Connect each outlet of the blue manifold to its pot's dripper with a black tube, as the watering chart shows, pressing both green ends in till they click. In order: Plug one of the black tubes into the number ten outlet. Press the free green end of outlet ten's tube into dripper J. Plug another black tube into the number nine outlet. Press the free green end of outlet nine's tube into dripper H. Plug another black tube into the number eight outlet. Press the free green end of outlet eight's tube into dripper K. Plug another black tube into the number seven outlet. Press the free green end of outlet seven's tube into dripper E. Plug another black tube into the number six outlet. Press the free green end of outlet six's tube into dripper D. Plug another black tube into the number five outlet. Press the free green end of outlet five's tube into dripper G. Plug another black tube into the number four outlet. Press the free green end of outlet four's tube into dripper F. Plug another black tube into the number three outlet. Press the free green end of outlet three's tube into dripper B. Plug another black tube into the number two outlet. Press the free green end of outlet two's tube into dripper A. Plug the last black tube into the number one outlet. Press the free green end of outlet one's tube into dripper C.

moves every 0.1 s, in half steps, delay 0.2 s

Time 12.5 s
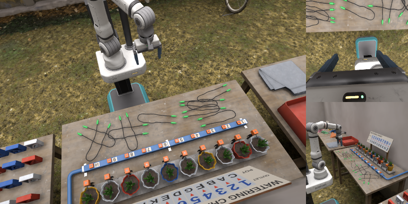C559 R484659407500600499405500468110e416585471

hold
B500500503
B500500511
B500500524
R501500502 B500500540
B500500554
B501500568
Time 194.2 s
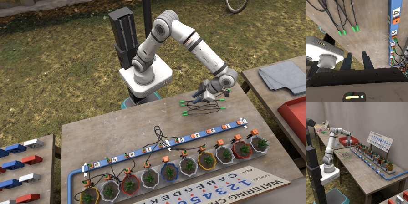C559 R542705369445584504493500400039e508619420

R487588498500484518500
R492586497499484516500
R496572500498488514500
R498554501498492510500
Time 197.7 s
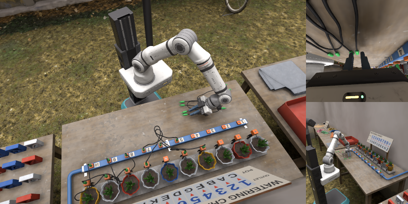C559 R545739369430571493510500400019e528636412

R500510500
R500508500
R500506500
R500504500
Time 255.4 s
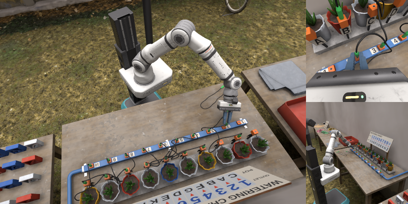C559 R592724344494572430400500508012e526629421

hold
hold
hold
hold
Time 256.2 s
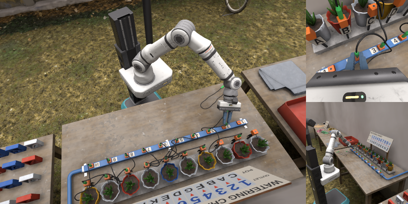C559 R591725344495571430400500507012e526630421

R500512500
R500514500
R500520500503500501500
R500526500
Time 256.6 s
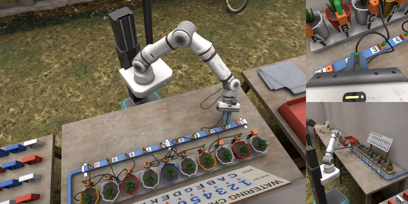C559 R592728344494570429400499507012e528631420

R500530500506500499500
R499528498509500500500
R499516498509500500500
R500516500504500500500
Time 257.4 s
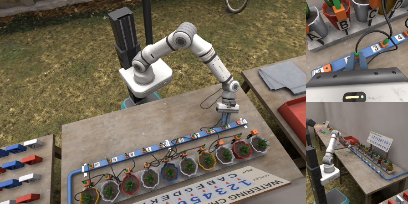C559 R592730344494570429400499507012e529632420

R500496500500500500500
hold
hold
R500496500498500501512
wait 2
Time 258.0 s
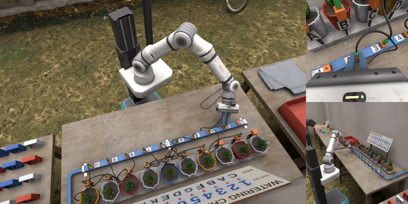C559 R592730344494571430400499507012e529632420

R500496500499500498500
hold
R498502501
R500496513503502501500
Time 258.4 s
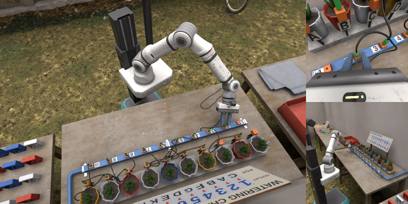C559 R592730343494570429400499507024e529632420

R503488532507504501500
R506482546519508497500
R508482550537516494500
R511486548552524491500
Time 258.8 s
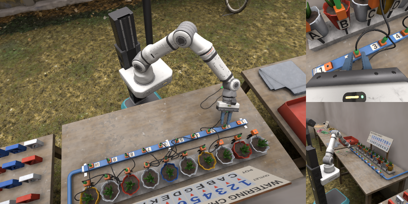C559 R592728350492575434401499510024e528630422

R516490548557526488500
R519492549557524484500
R520494548556524482500
R523498544555524480500
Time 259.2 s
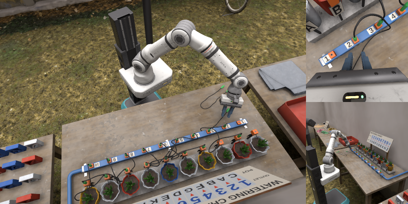C559 R595725360491595470404500528024e526630419

R527504543554524479500
R527510540554524474500
R530516536552526471500
R531522529551526469500
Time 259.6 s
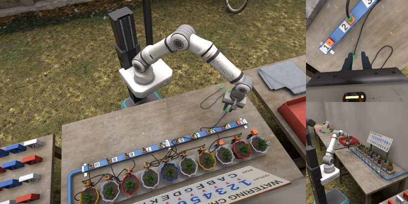C559 R600726370505599511410500544024e525633412

R530530523549524468500
R522532516543522471500
R513530507535518475500
R505522502522512482500
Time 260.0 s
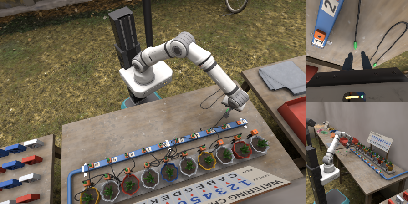C559 R606732375530586541420500559024e525638404

R502510499509506491500
hold
hold
hold
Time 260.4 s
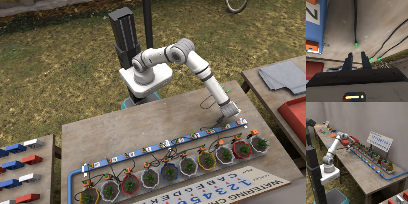C559 R607734375539579547423500564024e524640401

hold
R498520501
R497538499502498499500
R499538498
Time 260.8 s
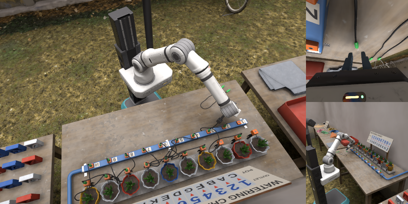C559 R607737375539579547423500564024e525640401

R500526500500498500500
R499516503
R500508500
hold
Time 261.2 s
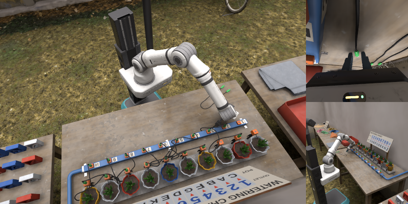C559 R607742375539579548422500563024e527644399

hold
hold
R500500500500500500476
hold
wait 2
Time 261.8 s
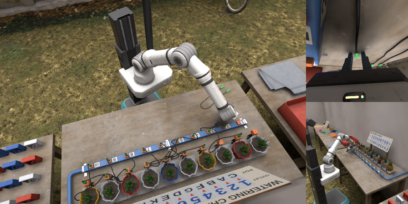C559 R607743375539579548422500563020e527644398

hold
hold
R500486500498500501500
R500464500
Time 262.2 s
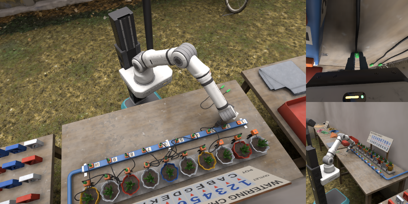C559 R607743375539579548422500563011e527644398

R501440497488494508500
R504422491474486520500
R510412484463482528500
R509414475455480530500
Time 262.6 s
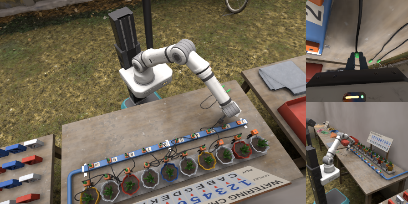C559 R608729374528588539418500557011e525639403

R512420467452478529500
R517426459451478528500
R522434450450480526500
R524442442449480524500
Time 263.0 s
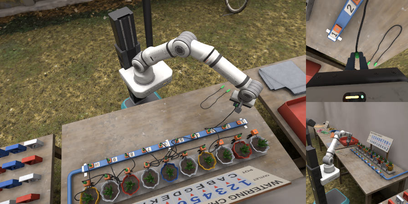C559 R610713367507599512411501545011e530638411

R525450435448478522500
R524460429448478520500
R526472424447478519500
R527482421445478515500
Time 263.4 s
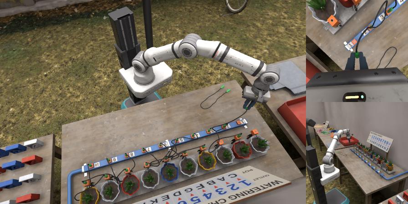C559 R616702354492596474405500531011e538645413

R522494416444478513500
R517504417443478512500
R512514424448480509500
R505520441460484505500
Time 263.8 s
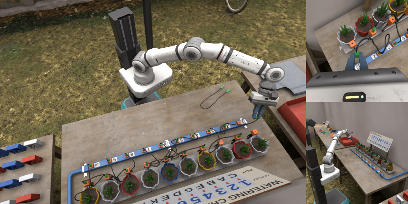C559 R620699336490577436401500516011e543650415

R501516463474490502500
R501508484488494502500
R501504497
hold
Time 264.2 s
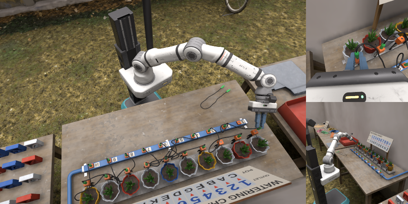C559 R622702327494561421400500507011e543649414

hold
R498510501492500502500
R497518499483500502500
R498518501488500502500
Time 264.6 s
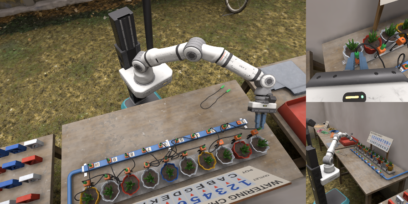C559 R621703327494559420400500507011e543649415

R498514501
R500516500
R500520500
R500530500504500500500
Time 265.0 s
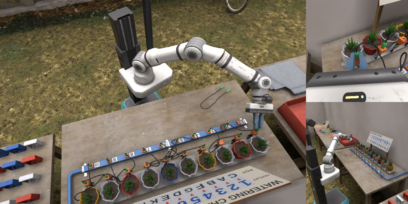C559 R621706327494554416400500507012e543650415

R499536498507500501500
R499532498510500502500
R500522500510500502500
R500522500507500501500
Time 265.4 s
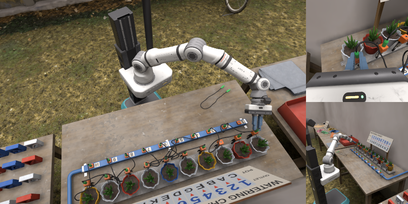C559 R621708327494555417400500507012e544651415

R500520500501500502500
R500512500499500503500
R499502503499500503500
R499500503
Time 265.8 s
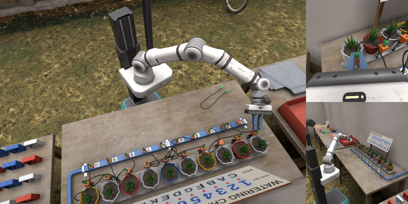C559 R621708327494554416400500507011e544651415

hold
hold
R498500501503502501512
hold
R499500503500500500500
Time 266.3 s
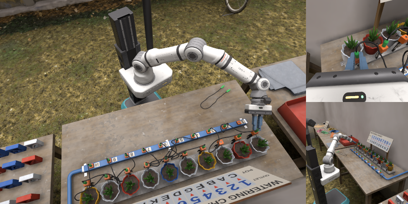C559 R621708327494554416400500507011e544651415

hold
hold
hold
R499494512
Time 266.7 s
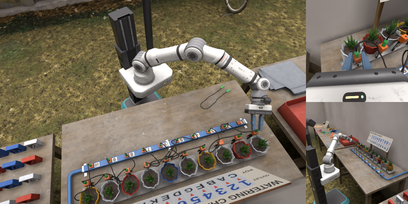C559 R621709327494554416400500507023e544651415

R500486531503500501500
R499478559511504499500
R494478584525512496500
R491480599538518496500
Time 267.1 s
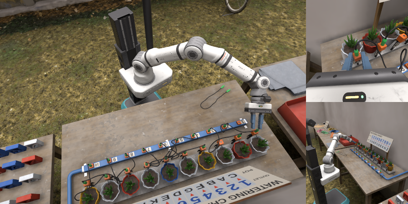C559 R621707332493556417400499508023e543647419

R490484607548522493500
R489492609553524488500
R487496610553524486500
R486500608553524484500
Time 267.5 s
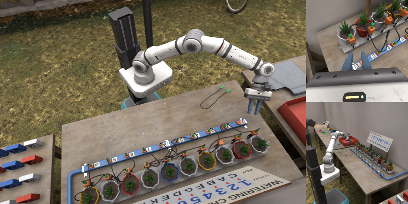C559 R619703354487578439402500521023e540642424

R486506607552524482500
R485510605551524480500
R485514605550526479500
R484520603551526476500
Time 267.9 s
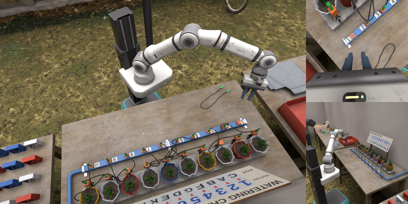C559 R616704380491597479408500540023e534634426

R485526600549524472500
R485534598547524469500
R484542596545524470500
R487552588544524468500
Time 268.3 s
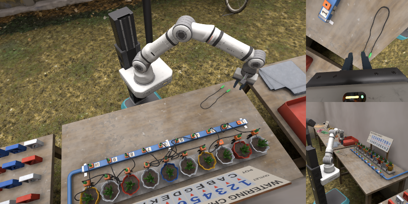C559 R612710402510598514417501556023e524625428

R489562578542524467500
R490568559537522467500
R492572540531520468500
R495566521525518474500
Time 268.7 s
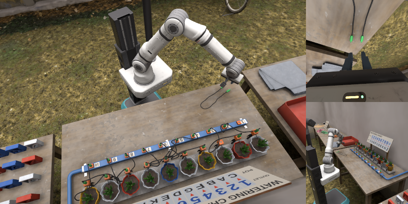C559 R610721418533587537426500567023e517621429

R497554508518514479500
R499534503511508487500
R498516501506504495500
hold
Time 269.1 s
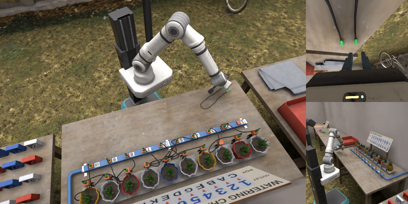C559 R609734422553571546434500575023e521624425

hold
hold
R500518500
R500534500500498500500
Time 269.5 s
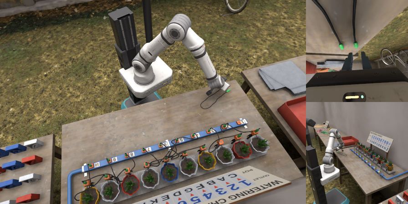C559 R609735423554571546435500576023e521624424

R500536500
R500526500
R498516501
R500508500
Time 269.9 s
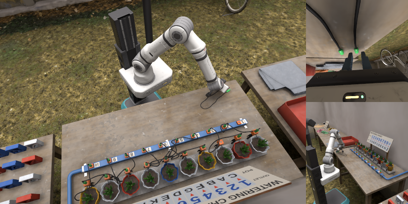C559 R609741423553570547434500575023e525628422

hold
hold
hold
R500500500500500500476
hold
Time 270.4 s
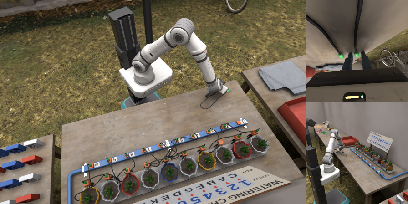C559 R609743423553571547434500575023e525628422

hold
hold
hold
hold
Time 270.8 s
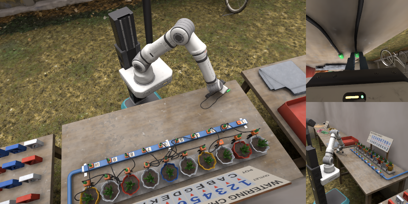C559 R609743423553571547434500575011e525628422

R500486496498500501500
R501464488496498502500
R502448474491492509500
R503448453482486521500
R505452436471480531500
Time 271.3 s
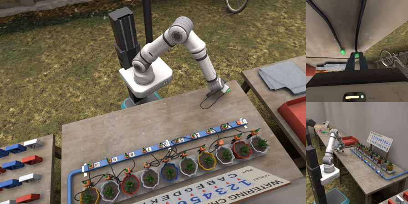C559 R609735418548575545431500573011e522626423

R506458425464476535500
R506466416459474535500
R506472411455472535500
R506476411451472532500
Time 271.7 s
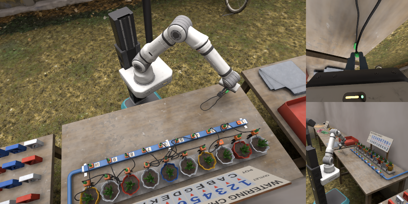C559 R611726401520594527419500559011e524627423

R508480410450472530500
R507484409449472529500
R508490410446472526500
R508492410446472521500
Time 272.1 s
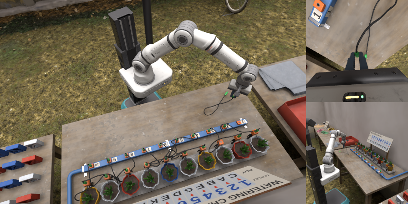C559 R612722384499600497410500543011e532634422

R508496410445470520500
R507502409444470518500
R505506410442472514500
R504514421449474511500
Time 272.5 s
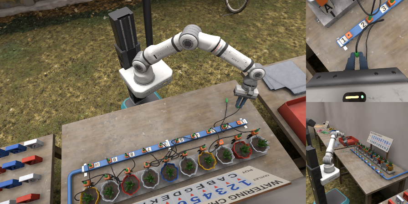C559 R614720361490586451402501521011e537639423

R504522444459478508500
R504522469473484505500
R502512490
hold
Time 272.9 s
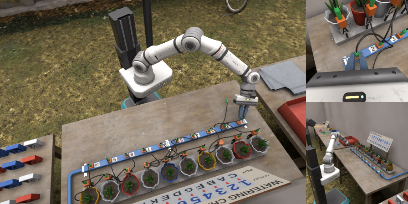C559 R615724350494571430400500508011e540641423

R499502503500500500500
hold
hold
hold
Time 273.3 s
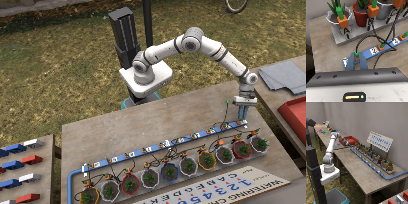C559 R615724351495570429400500508011e540641423

R500510500496500500500
R501518497494500501500
R502518499494500501500
R500514500
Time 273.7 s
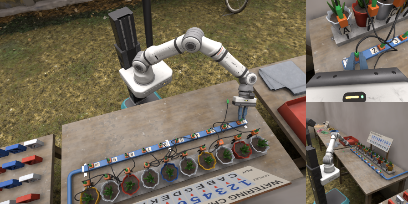C559 R615727350494568427400500508011e541643423

R498514501500500500500
R499520498503500501500
R499528498504500500500
R499532498506500499500
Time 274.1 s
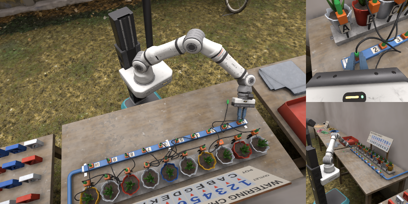C559 R615729350494567426400500508011e542644423

R499530498509498500500
R499520498510498502500
R500520500505500502500
R500518500498500501500
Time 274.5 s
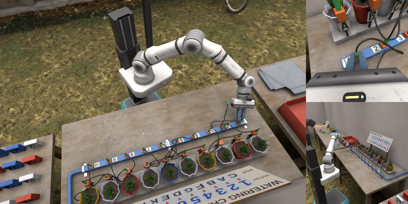C559 R615730350495569428400501507011e542644422

R500510500498500501500
R501502502501500502500
R501500502501500502500
hold
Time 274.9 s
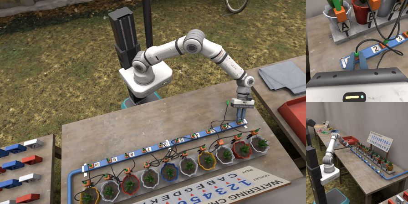C559 R615730350495567426400500507011e542644423

hold
hold
hold
hold
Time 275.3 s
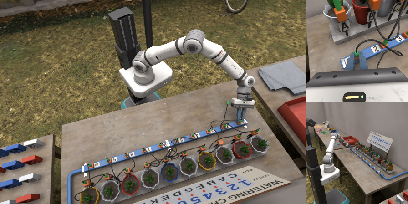C559 R615730350494567426400500507011e542644423

hold
hold
hold
hold
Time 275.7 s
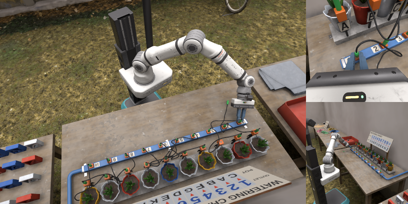C559 R615730350494567426400500507011e542644423

hold
hold
hold
hold
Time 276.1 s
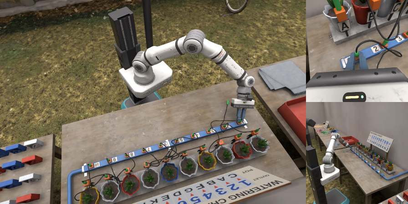C559 R615730350494567426400500507011e542644423

R501500502500500500513
hold
hold
hold
